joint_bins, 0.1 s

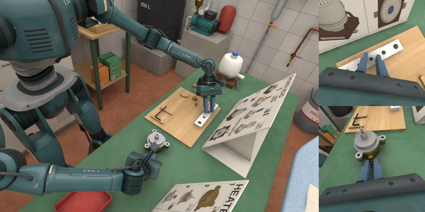R joints 48 23 -67 63 -71 59 -83, 495 -10 18, -11 79 -60, 99 13 0, 11. L joints 46 40 -39 54 -100 63 -54, 616 341 41, 38 -41 -83, -73 -68 0, 22. Torso joints 455. Base. Camera 640 -383 652, -26 68 -68, 88 46 12

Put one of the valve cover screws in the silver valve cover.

128 128 128 128 128 128 128 0 128 128 128 128 128 128 128 1 128 128 128 128
